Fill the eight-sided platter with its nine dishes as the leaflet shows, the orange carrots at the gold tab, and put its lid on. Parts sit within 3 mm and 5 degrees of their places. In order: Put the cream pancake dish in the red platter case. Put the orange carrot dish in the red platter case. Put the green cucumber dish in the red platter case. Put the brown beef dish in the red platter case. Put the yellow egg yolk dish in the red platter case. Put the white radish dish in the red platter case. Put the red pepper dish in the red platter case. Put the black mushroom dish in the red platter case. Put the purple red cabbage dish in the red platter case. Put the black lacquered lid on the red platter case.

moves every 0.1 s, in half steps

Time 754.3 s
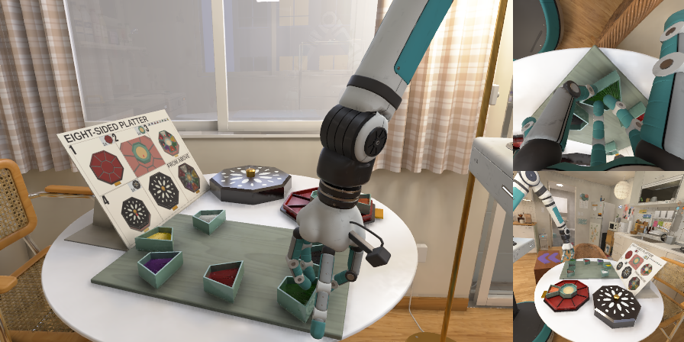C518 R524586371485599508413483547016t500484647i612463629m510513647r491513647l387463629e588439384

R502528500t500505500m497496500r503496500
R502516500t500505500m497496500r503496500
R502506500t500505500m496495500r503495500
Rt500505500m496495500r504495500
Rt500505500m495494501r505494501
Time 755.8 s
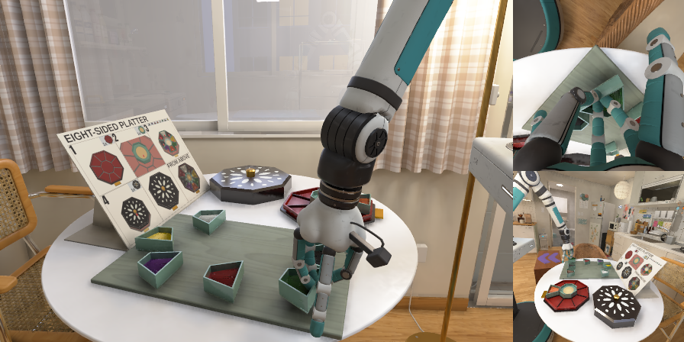C518 R524583372485599508413483547000t500494645i598468640m505507647r494506647l401468640e588439384

R516434535500492500500i493502504l505502503
R527444558500486500500
R539466584500480500500
R548486601502478500500i497501501l503501502
R552496609502476500500
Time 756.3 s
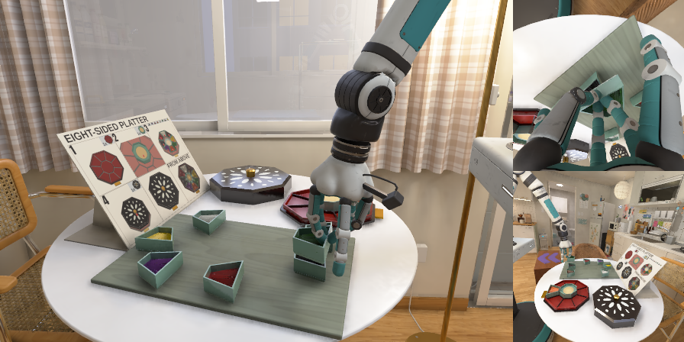C518 R533574392484598505407483532000t500494645i591470644m505507647r495506647l406470643e602430394

R552498611502474502500i497501501m483478479
R550498609500476502500
R550498605502476500500
R548498603502476500500
R546500601502478500500
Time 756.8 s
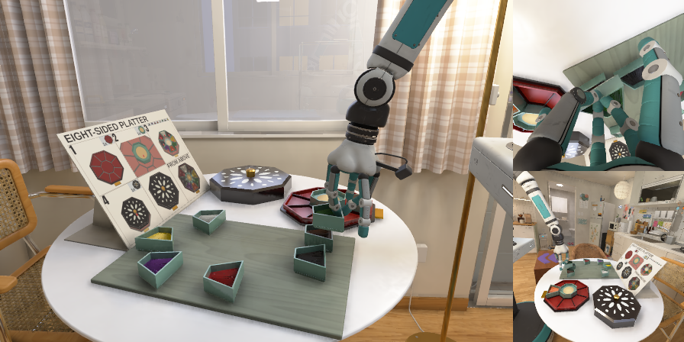C518 R546574420482598501402482510000t500494645i589471645m505507647r494506647l408470644e612427404

R546502601502478500500
R548502603502476500500
R550506607502476500500
R550508611502476500500
R552510613502476500500
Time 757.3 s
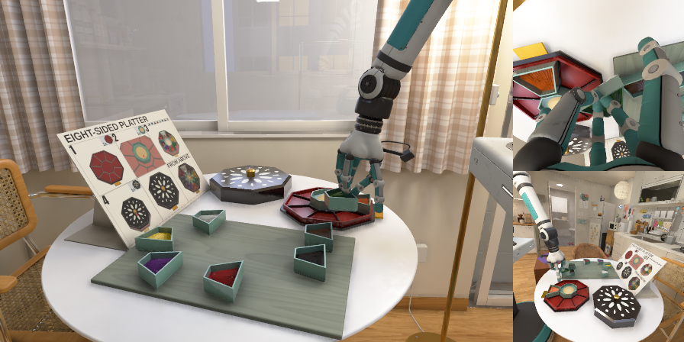C518 R558575448481598497403481488000t500494645i589471645m505507647r494506647l408470644e614428414

R552510613502474500500
R554510615502474500500
R554512615500474498500
R552512611500474498500t500526479m483479480r516477479l499500499
R546510603502476500500
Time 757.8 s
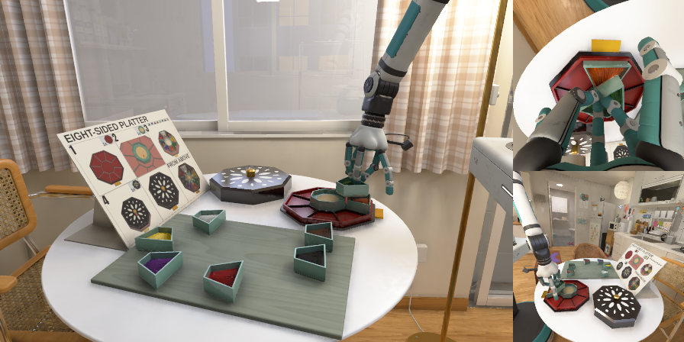C518 R572578477482598492408480466000t500494645i589471645m505507647r494506647l407470644e614433431

R537508582502482500500
R527506558502488500500l502500501
R514502531502492498500
R505500512
R502498504
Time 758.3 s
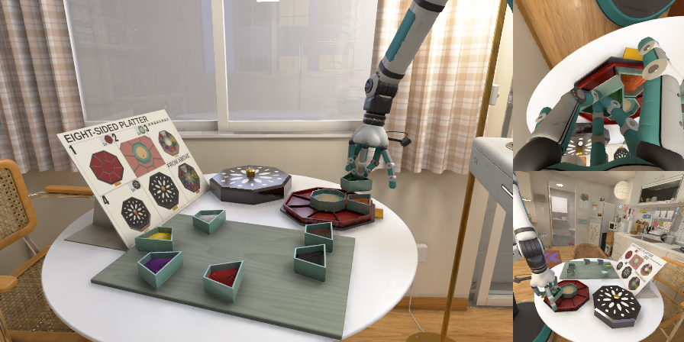C518 R577580488483598491412481458000t500494645i589471645m505507647r494506647l409470645e615436439

hold
hold
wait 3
R500498496
hold
R500498498
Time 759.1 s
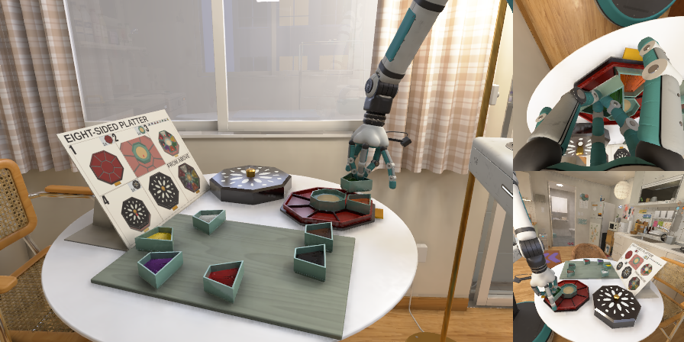C518 R577580488483598492411481458000t500494645i589471645m505507647r494506647l409470645e615436439

hold
hold
R500510500498498504500
R498520502496496506500
R498526502496496504500
R500524500498498502500
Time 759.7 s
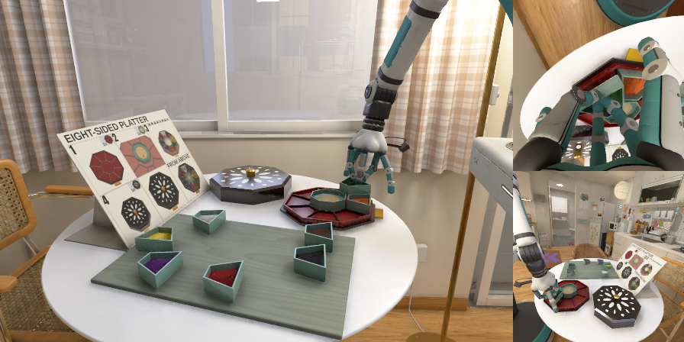C518 R576583489481597489413478456000t500494645i589471645m505507647r494506647l409470645e613439443

R502522498t500526478m483480481
R500516500500500502500
R500512500
R502508500
R502506498
